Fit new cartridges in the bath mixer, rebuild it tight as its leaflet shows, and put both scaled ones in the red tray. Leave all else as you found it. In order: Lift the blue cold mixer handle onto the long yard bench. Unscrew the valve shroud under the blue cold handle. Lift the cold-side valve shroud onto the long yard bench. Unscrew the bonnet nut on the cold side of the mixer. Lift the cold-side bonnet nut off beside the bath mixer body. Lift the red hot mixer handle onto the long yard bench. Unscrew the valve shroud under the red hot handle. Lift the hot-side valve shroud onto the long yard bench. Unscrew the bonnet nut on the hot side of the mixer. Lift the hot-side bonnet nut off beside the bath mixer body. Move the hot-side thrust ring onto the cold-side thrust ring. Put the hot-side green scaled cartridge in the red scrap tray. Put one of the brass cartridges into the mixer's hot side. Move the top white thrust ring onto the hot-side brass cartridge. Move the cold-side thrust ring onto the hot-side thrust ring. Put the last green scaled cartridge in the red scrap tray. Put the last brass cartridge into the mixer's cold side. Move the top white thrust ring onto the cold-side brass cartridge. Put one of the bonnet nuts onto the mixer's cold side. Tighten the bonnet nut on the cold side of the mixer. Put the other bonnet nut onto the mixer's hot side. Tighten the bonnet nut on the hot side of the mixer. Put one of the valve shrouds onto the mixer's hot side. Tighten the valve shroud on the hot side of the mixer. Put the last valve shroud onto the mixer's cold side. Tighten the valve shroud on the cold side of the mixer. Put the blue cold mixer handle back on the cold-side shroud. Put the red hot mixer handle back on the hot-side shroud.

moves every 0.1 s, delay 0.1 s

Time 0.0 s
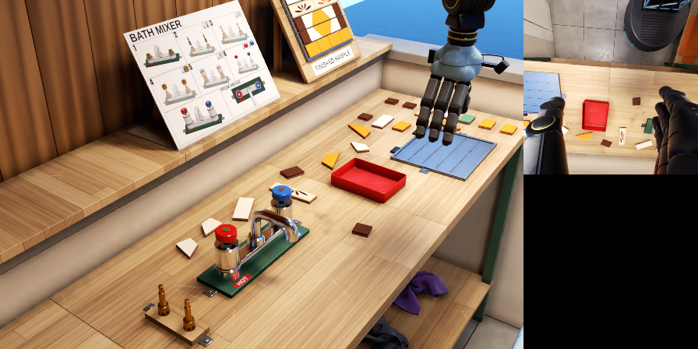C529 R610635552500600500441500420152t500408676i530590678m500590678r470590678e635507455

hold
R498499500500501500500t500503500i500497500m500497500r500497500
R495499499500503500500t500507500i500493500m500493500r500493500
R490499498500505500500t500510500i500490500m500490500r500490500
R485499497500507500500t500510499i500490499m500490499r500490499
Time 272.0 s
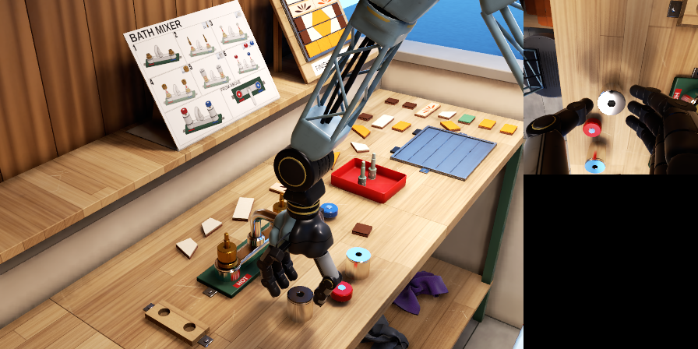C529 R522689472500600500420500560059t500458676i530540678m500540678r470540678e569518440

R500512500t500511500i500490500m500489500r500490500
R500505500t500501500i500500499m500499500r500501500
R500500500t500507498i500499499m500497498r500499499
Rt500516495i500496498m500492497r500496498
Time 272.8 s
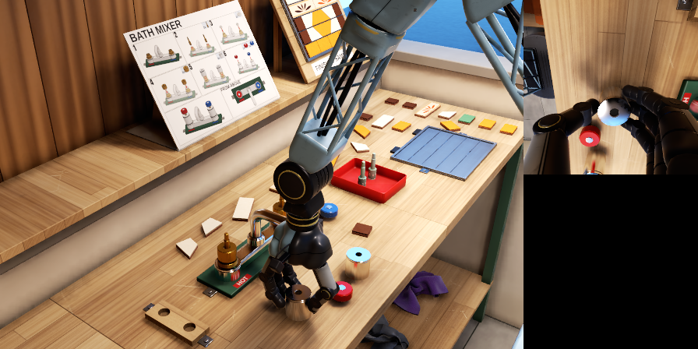C529 R522693472500600500420500560046t500470674i530527676m500539678r470526676e567521442

R501477500t500516496i500495500m500475495r500495499
R501485500t500517495m500474494r500495499
Rt500518495
hold
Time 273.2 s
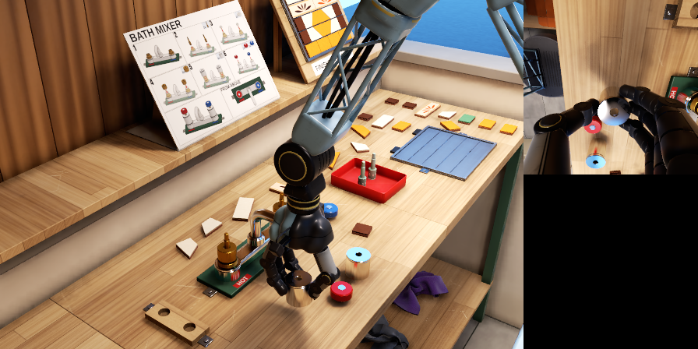C529 R522684472500600500420500560045t500470675i530522676m500538679r470523675e572516439

hold
R494493505500485500500
R487486510500468500500
R481482515500456500500
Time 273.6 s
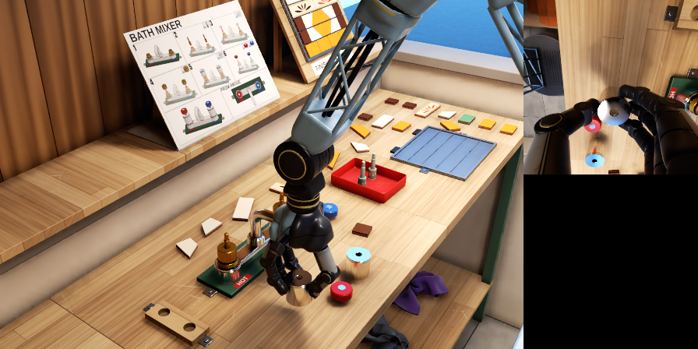C529 R521684472500600500416500554045t500470675i530522676m500538679r470522675e573516439

R479481516500451500500
R477481517500449500500
R477482518500450500500
R477483518500450500500
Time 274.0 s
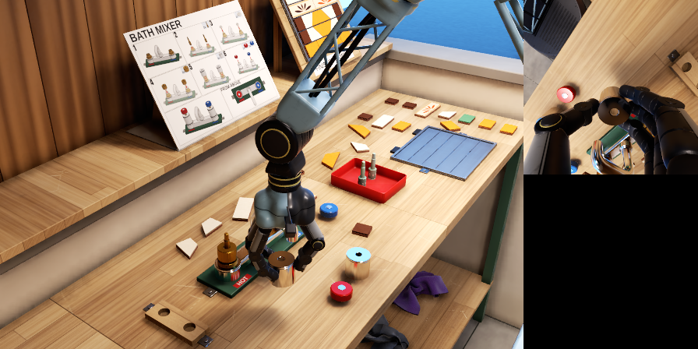C529 R513676479501600500401501489045t500470675i530522676m500538679r470522675e578516447

R477483517500451501500
R478484517500452501500
R478485517500453500500t500517495i500497499r500498500
R477486517500452500500
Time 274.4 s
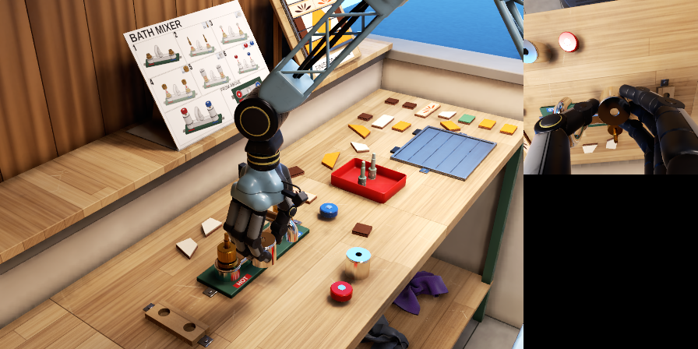C529 R502668487500600500439500421045t500470675i530522676m500538679r470522676e581520458

R477486517500452500500
R478486518500452501500
R477487518500453501500
R477492518501453500500
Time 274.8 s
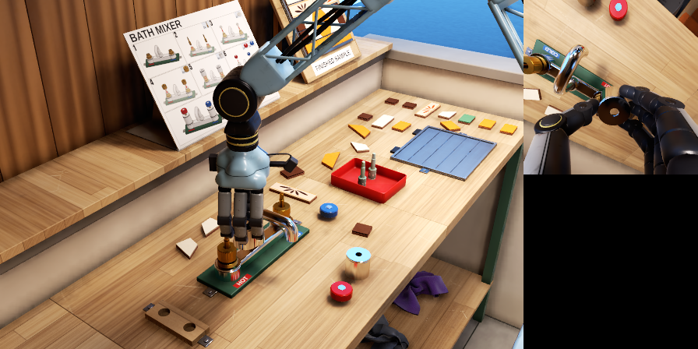C529 R494663493500600500495500400045t500469675i530522676m500538679r470522676e582524466

R477497517501452500500
R481505514500452500500
R490517508500452501500
R497525502500456501500
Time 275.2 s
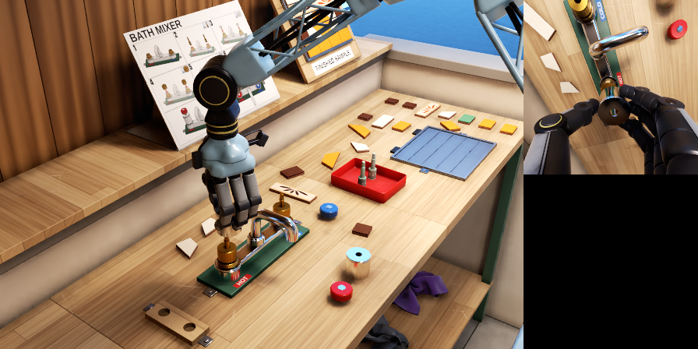C529 R485662500501600500560500420045t500469675i530522676m500538679r470522676e581533478

R500524499500464501500
R500516499500475500500
R500508500500487500500
hold
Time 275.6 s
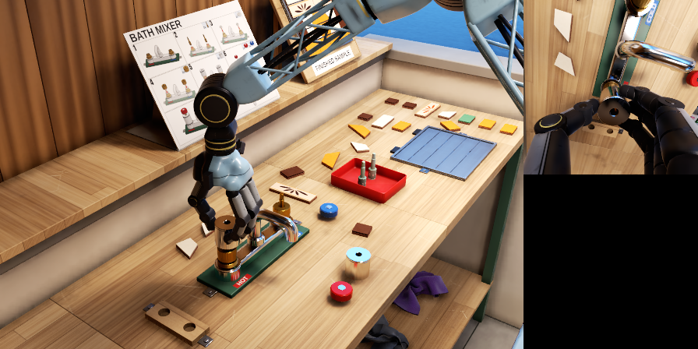C529 R484671501500600500592500461045t500469675i530522676m500538679r470522676e581541486

hold
hold
R499502501500501499500
R498506501499501497500
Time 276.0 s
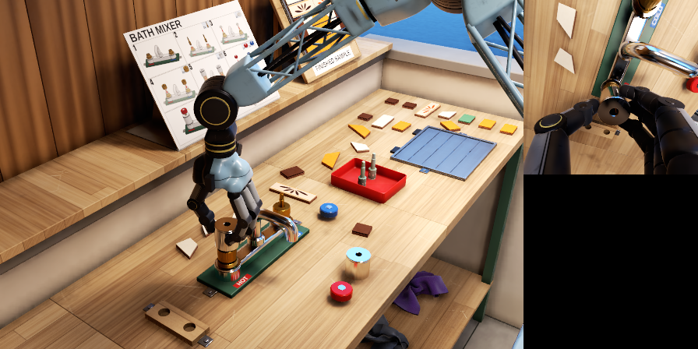C529 R484672501501600500593499465045t500469675i530522676m500538679r470522676e581542487

R498513501499500497500
R499519501t500516495
R500520500
R500517500
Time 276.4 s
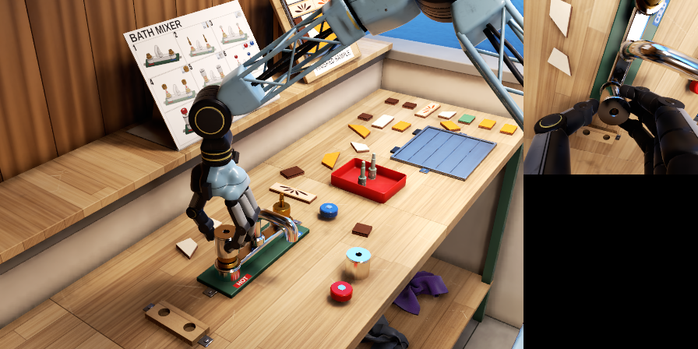C529 R483678502503600499593496465045t500469675i530522676m500538679r470522676e578545489

R500513500
R500508500
hold
hold
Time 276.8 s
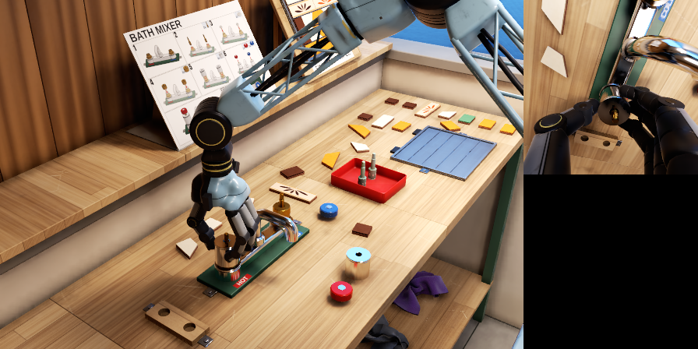C529 R483683501503600499593496465045t500469675i530522676m500538679r470522676e576548490

hold
R501499500500520501500t500515496i500498499m500481496r500499500
R502499500501540501500t500513497i500499500m500482497r500500501
R502499499501549501500t500511497i500501500r500501500
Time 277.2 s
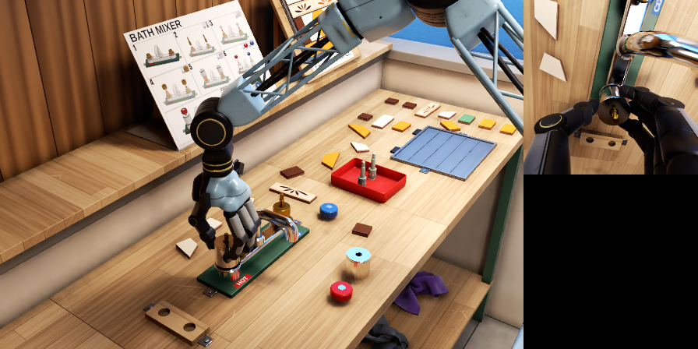C529 R483682501503600498585497448046t500469675i530522676m500538679r470522676e576547489

R502500499501549501500t500511497m500481496
R502500499501550501500t500510497m500484496r500502500
R502500498501550501500t500509498
R502500497501549500500i500502501m500482496r500502501
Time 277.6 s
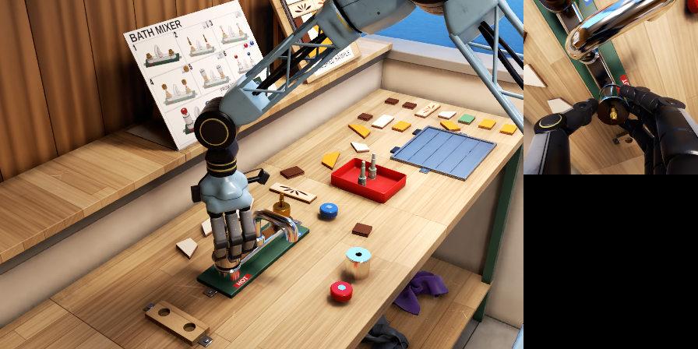C529 R484682502500600499530499405046t500468676i530523676m500537679r470524676e572542481

R502500498501549500500i500501501m500483497r500500501
R501500499501551500500
R500500499500551500500
R500500499500551500500
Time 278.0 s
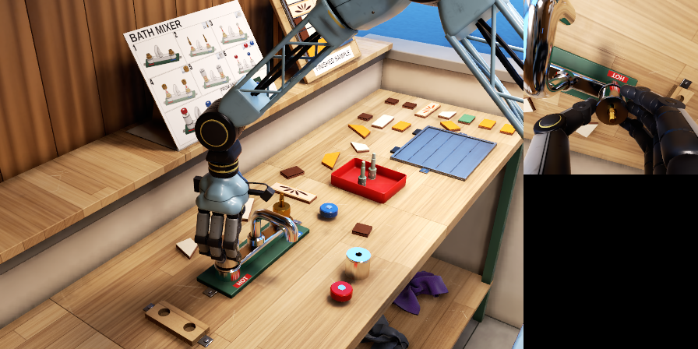C529 R485682501500600500459500409046t500466676i530524677m500536679r470524677e567537472

R500500499500551500500i500501500m500485497r500501500
R499500499500552500500t500510498m500486497
R499500499500552500500t500509498
R499500500500551500500
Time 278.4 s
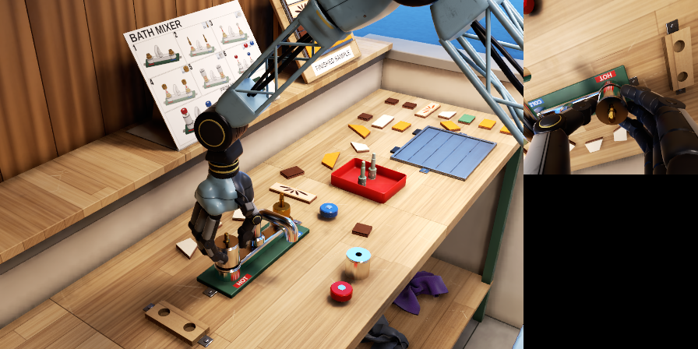C529 R485682501500600500408500461046t500466676i530524677m500536679r470525677e562535463

R499501500500551500500
R499501500500551500500
R499501501500551500500t500510497
R499501501500551500500
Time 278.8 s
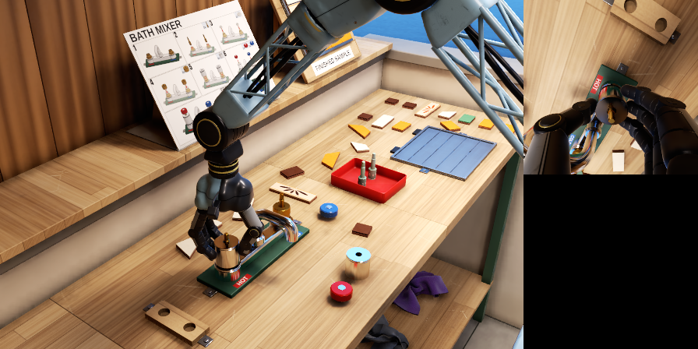C529 R485682501500600500409500542046t500466676i530525677m500535679r470525677e555534453

R499501501500551500500
R499501501500552500500t500512497i500499500m500486497r500499499
R500501501500552500500t500513497
R500501501500551500500t500514497m500485497e484505477
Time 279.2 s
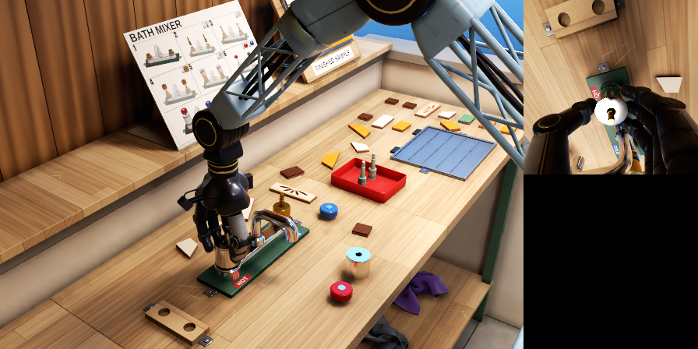C529 R484682500500600500454500589046t500465676i530524677m500535679r470524677e551535447

R500501501500551500500
R500501501500551500500
R501501502500551499500
R501501502500551499500
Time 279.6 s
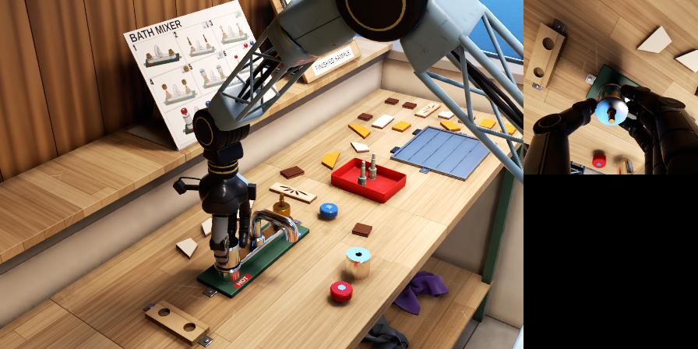C529 R484682500499600500526500596046t500466676i530524677m500535679r470524676e545537438

R501501502500552500500
R501501501500552500500t500512497m500486497
R502501501500551500500
R502501501500549499500
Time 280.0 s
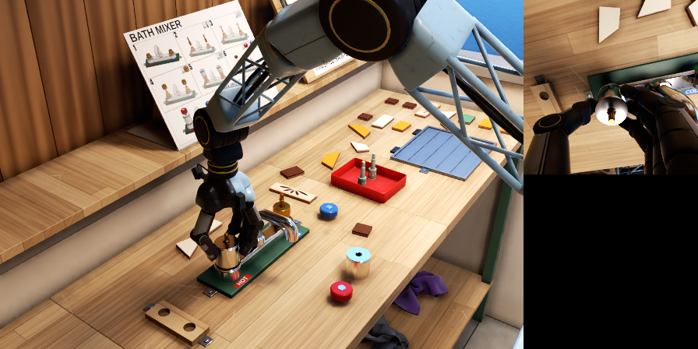C529 R484682501499600500585500553046t500466676i530524677m500535679r470524676e539540429

R502501501499549499500r500501500
R502502501499549500500m500487497
R502502500500549500500t500510498m500489498
R502502500500549499500t500504499m500496499
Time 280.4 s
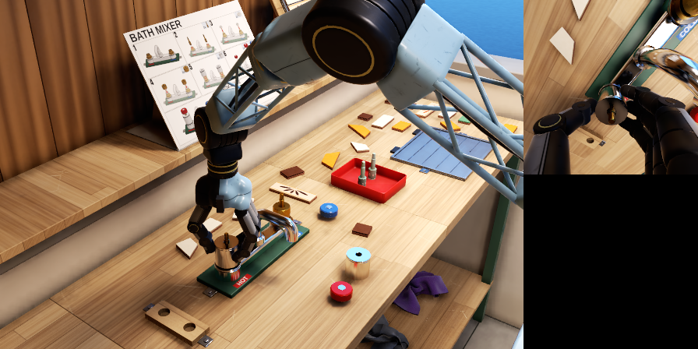C529 R484682501499600500599501484046t500465676i530524677m500535679r470525676e534544422

R501502500500548499500t500499500m500501500
R501502500500540499500i500501500
R502501500500522500500t500499500i500502500r500501500
R501501500500507500500t500499500m500501500
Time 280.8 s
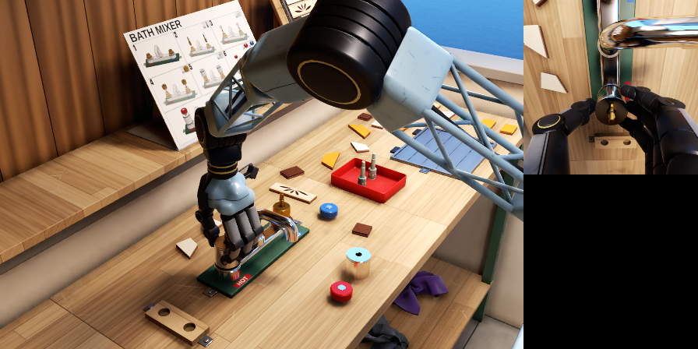C529 R484683501500600500571500430049t500464677i530524677m500536679r470525676e529549415

Rt500498500i500503500m500503500r500503500
Rt500494500i500509501m500506500r500509501
Rt500491499i500513501m500507500r500513501
R501500500500493500500t500494499i500512501m500504499r500511501e500500501
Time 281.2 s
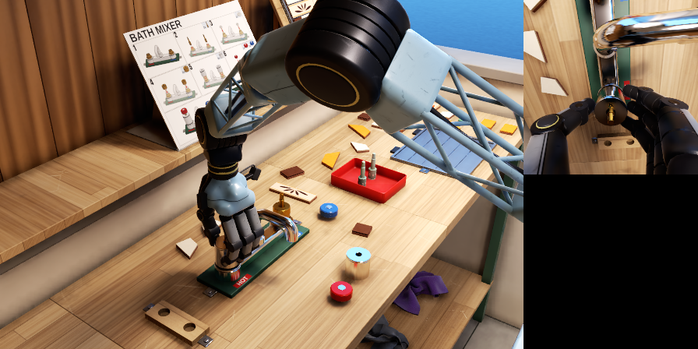C529 R484683501500600500570500428057t500460677i530530677m500540679r470531677e529550414

R501500500500475500500t500498500m500501500r500507501
R500500500500460500500t500501500m500498500
R500499501500453500500m500498500r500502500
R500499500500451500500i500501500
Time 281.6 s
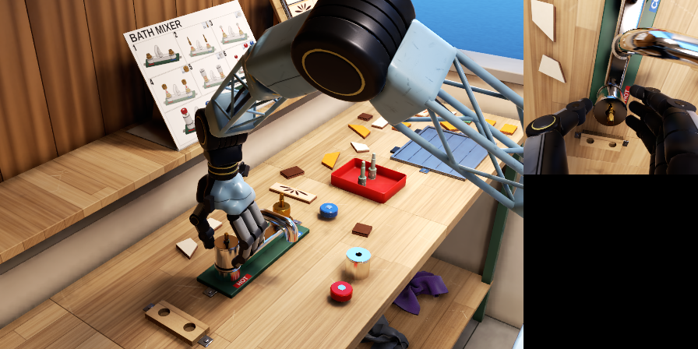C529 R484683501500600500592500461062t500456676i530540678m500542678r470539678e530548417

R500499500500450500500r500501500
R500499500500451500500
R500500501500451500500
R500500500500450501500
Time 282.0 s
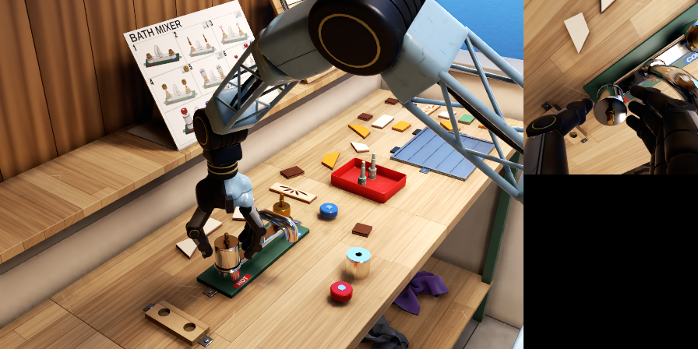C529 R484683501500600500595500531061t500457676i530540678m500541678r470540678e536543425

R500499500500449501500
R501499500500449500500
R500499500500449500500
R500500500500449500500e511494518
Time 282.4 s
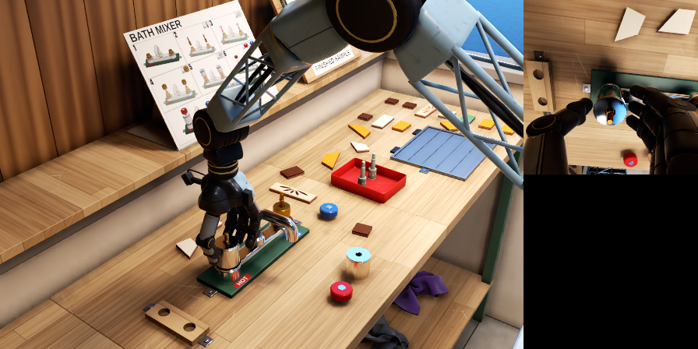C529 R484683501500600500549500587061t500457676i530540678m500541678r470540678e542538433

R501500500500449500500
R500500500500449500500
R500500500500449500500
R501499500500449500500
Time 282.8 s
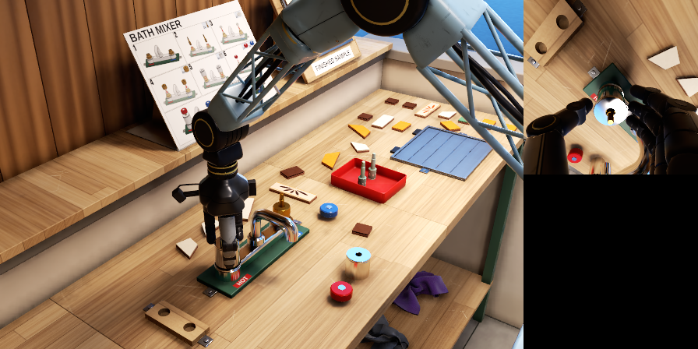C529 R484683501500600500477500597061t500457676i530540678m500541678r470540678e547536441

R501499500500449500500
R500499500500449500500
R500500501499449500500
R500500500499449500500
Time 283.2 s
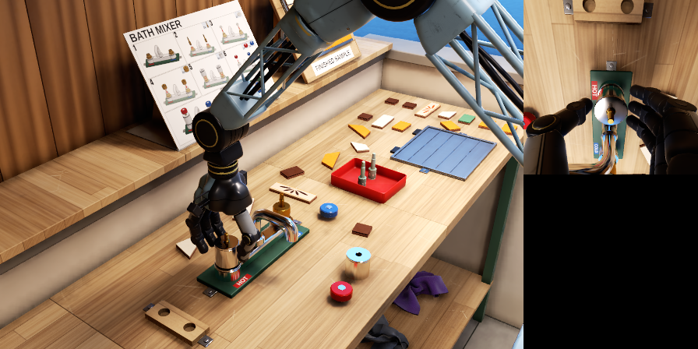C529 R484683501500600500412500547061t500457676i530540678m500541678r470540678e554534452

R500500500500449500500
R500500500500449500500
R500500500500449500500
R501500501500449500500
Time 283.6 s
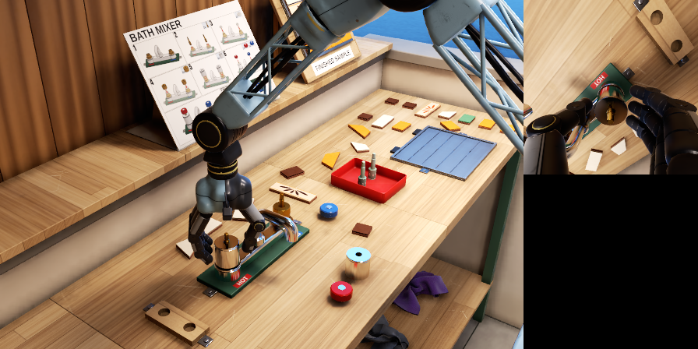C529 R484683501500600500401500484061t500457676i530540678m500541678r470540678e558535458

R501499500500449500500
R500499500500449500500
R500500500500449500500
R500501500500449500500
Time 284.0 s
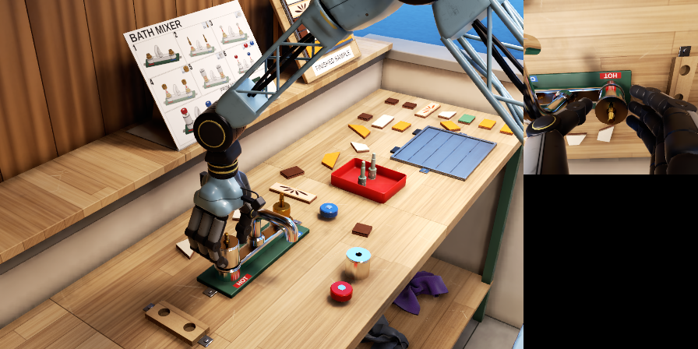C529 R484683501500600500438500421061t500457676i530540678m500541678r470540678e564536467

R500501500500450500500
R500500500500449500500
R500500500500449500500
R501500500500450500500
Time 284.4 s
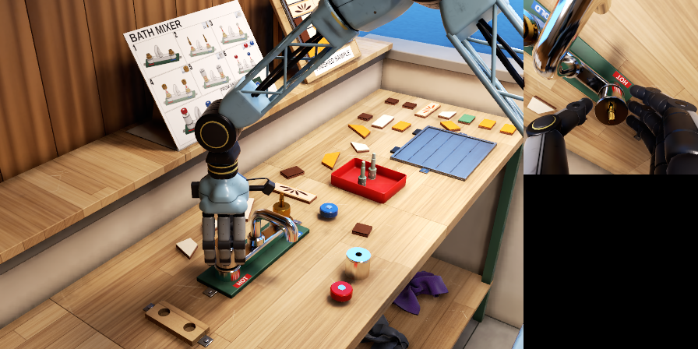C529 R484683501500600500508500400061t500457676i530540678m500541678r470540678e569538475

R500500500500451500500
R500500500500451500500t500503500i500498500m500497500r500498500
R500500500500451500500t500506500i500494500m500494500r500494500
R500500500500451500500t500509500i500491500m500491500r500491500
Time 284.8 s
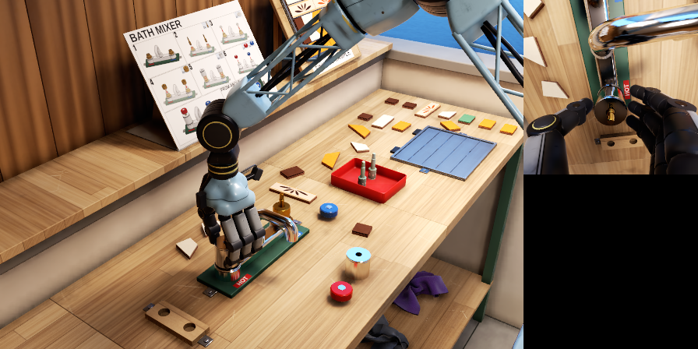C529 R484683501500600500572500430058t500458676i530539678m500540678r470540678e574542484

R501500500500465500500t500511500i500490500m500494500r500489500
R500500500500485500500t500501500i500495500m500499500r500495500
R500500499499497500500t500502499i500500501m500498499r500499500
Rt500510497i500498499m500493498r500498499
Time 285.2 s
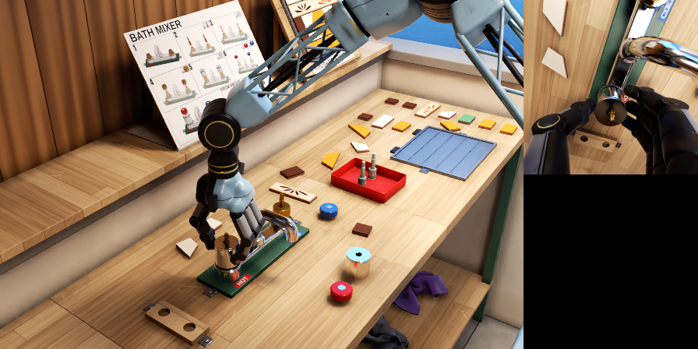C529 R484683501500600500594500465049t500462677i530530678m500535679r470530678e578546489

Rt500520495i500493498m500489498r500493498
R500500500500501500500t500524492i500490497m500487497r500490497
R501500499500515500500t500523493m500486497
R502500499500534500500i500494499m500483496r500495499
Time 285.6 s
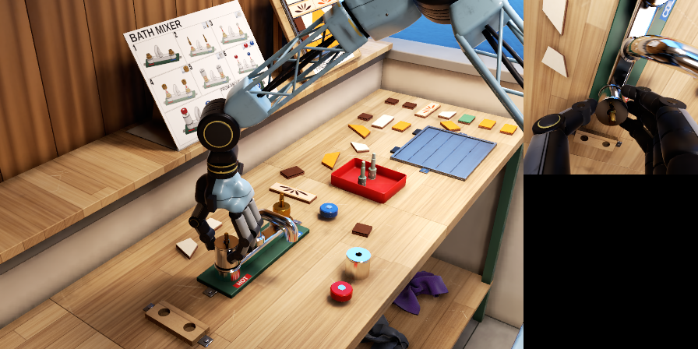C529 R484683501500600500593500463046t500466675i530523676m500536678r470523676e578546490

R502499499500546500500t500520494i500498500
R502499499500550500500t500519494r500499500
R502500498500551500500t500518495i500501500m500484497
R501500498500551500500t500517495m500485497
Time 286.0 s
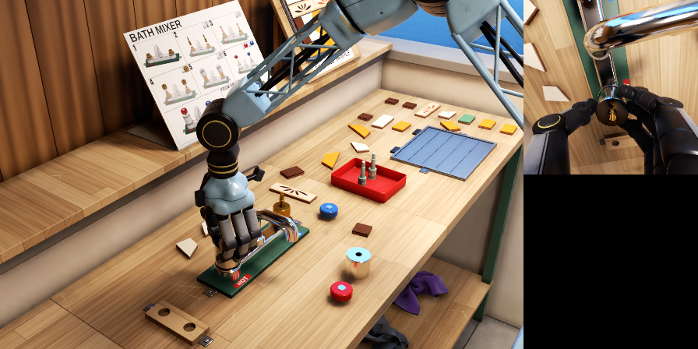C529 R484683501500600499552500415046t500466675i530520676m500536678r470522676e574542483

R501499498500552500500i500502500
R500499498500552500500t500516496r500500501
R500500499501552500500
R500500499501552500500
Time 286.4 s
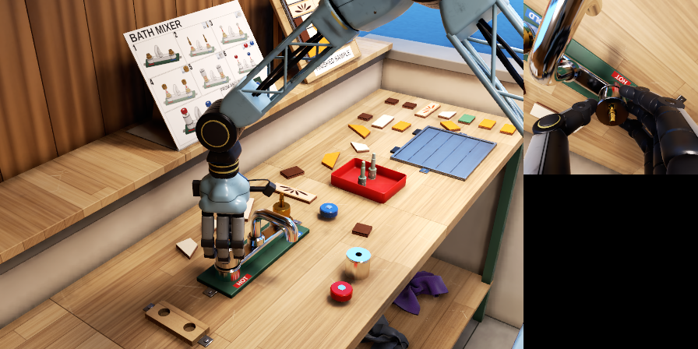C529 R485683501500600499481499402046t500466675i530522676m500536678r470522676e569538475

R499500499500553500500t500515496r500499499
R499500499500553500500t500514496m500485497
R498500499500552500500
R498500500500552500500i500501501
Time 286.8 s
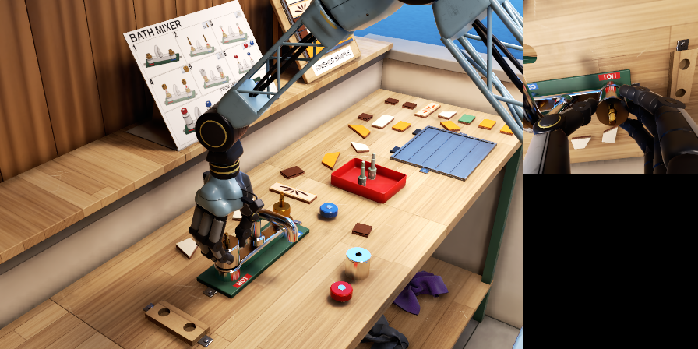C529 R485683501500600500419500441046t500467676i530522676m500536678r470523676e564536466

R498500500500552500500
R498500501500552499500
R498500501500553499500
R498500501501553500500
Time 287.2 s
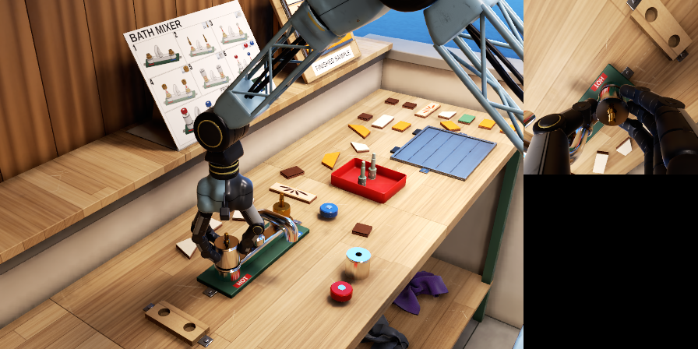C529 R485683500500600499401500511046t500467676i530523676m500536678r470522676e558535458

R499500502501552500500
R499500502500552500500
R499500503500553500500
R500500503500553500500
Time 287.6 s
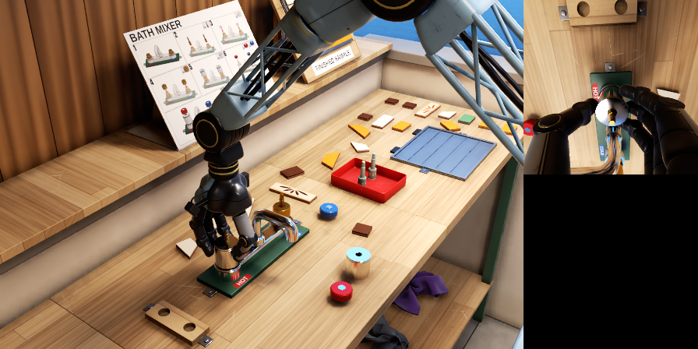C529 R484683500500600499434500576046t500467676i530523677m500536678r470522676e553535450

R500500503500552499500e483505476
R500500503500552499500
R501500502500553499500
R501500502500553500500
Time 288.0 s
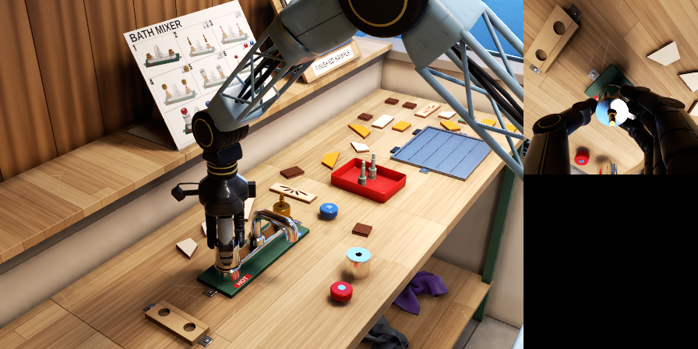C529 R484683500500600500503500600046t500466676i530523677m500536678r470522676e546536440

R502500502500552500500
R502500502500552500500
R502501502500553499500
R503501502500552499500
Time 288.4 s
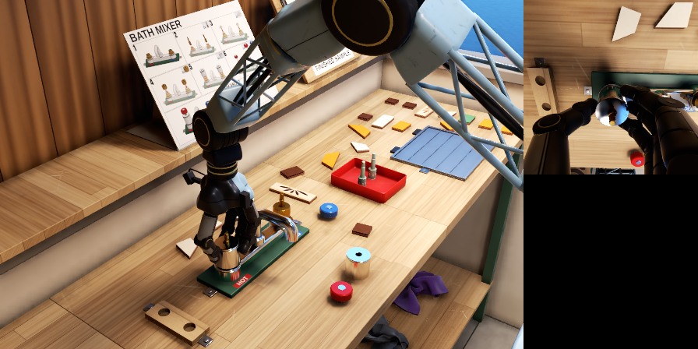C529 R484683501500600500570500571046t500466676i530523677m500536678r470522676e541539432

R503501501500551500500
R503501501500550500500
R503501500500550500500
R502501500500551500500t500514497i500499500m500488498
